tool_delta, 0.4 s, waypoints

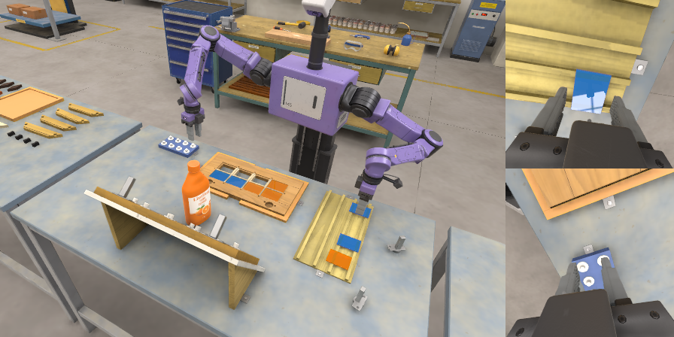R -229 757 1209, 0 100 0, -58 0 -81, 35. L 444 818 858, 0 100 0, 47 0 88, 67. Base. Camera 865, 2 61 79, 100 -4 0

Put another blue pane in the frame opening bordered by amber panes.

R500500500 L500500519500499500500 B500500500
